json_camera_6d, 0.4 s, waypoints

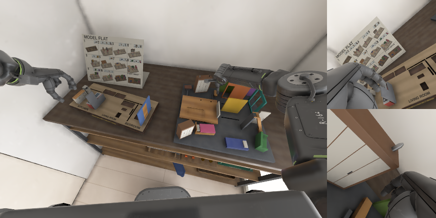R 340 -129 756, 25 64 72, 26 -76 59, 40, tips 13 3 105, 13 75 106, 5 37 62, -9 34 56, -18 33 50. L -331 -55 411, 0 62 79, -12 78 -61, 48, tips 12 -9 104, 20 -69 106, 5 -70 105, -8 -34 56, -18 -32 50. Base. Camera 584, 0 -61 -79
{"right": {"position": [0.340, -0.129, 0.756], "rotation": [-0.934, -0.038, 0.355, 0.256, -0.764, 0.592], "gripper": 0.040, "thumb": [0.013, 0.003, 0.105], "index": [0.013, 0.075, 0.106], "middle": [0.005, 0.037, 0.062], "ring": [-0.009, 0.034, 0.056], "little": [-0.018, 0.033, 0.050]}, "left": {"position": [-0.331, -0.055, 0.411], "rotation": [0.993, 0.089, -0.074, -0.116, 0.783, -0.611], "gripper": 0.048, "thumb": [0.012, -0.009, 0.104], "index": [0.020, -0.069, 0.106], "middle": [0.005, -0.070, 0.105], "ring": [-0.008, -0.034, 0.056], "little": [-0.018, -0.032, 0.050]}, "base": [0.000, 0.000, 0.000]}

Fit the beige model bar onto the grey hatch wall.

{"right": {"position": [0.341, -0.106, 0.783], "rotation": [-0.934, -0.038, 0.355, 0.255, -0.766, 0.590], "gripper": 0.040, "thumb": [0.013, 0.003, 0.105], "index": [0.013, 0.075, 0.106], "middle": [0.005, 0.037, 0.063], "ring": [-0.009, 0.033, 0.056], "little": [-0.017, 0.033, 0.050]}, "left": {"position": [-0.331, -0.055, 0.411], "rotation": [0.993, 0.089, -0.074, -0.116, 0.783, -0.611], "gripper": 0.048, "thumb": [0.013, -0.009, 0.104], "index": [0.019, -0.069, 0.106], "middle": [0.005, -0.069, 0.105], "ring": [-0.008, -0.034, 0.056], "little": [-0.018, -0.032, 0.049]}, "base": [0.000, 0.000, 0.000]}
